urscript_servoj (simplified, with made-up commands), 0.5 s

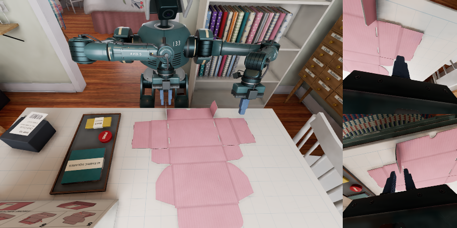R joints 111 16 -91 111 95 -88 93, 384 9 100, 26 1 -97, -4 100 0, 22. L joints 107 72 -90 113 90 -90 42, 448 335 104, 29 0 -96, -2 100 0, 0. Torso joints 266. Base. Camera 902 3 584, -67 4 -74, 3 100 3
right: servoj([1.9311, 0.2782, -1.5891, 1.9339, 1.6623, -1.5333, 1.6150])
right: rq_move(204)
left: servoj([1.8662, 1.2536, -1.5726, 1.9797, 1.5663, -1.5731, 0.7403])
left: rq_move(255)
set_torso([0.266])
set_base([0.000, 0.000, 0.0000])

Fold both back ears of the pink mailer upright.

right: servoj([1.8665, 0.3606, -1.6351, 1.6047, 1.5774, -1.4772, 1.2101])
right: rq_move(255)
left: servoj([1.7746, 1.1087, -1.6238, 1.7401, 1.4760, -1.4173, 0.6733])
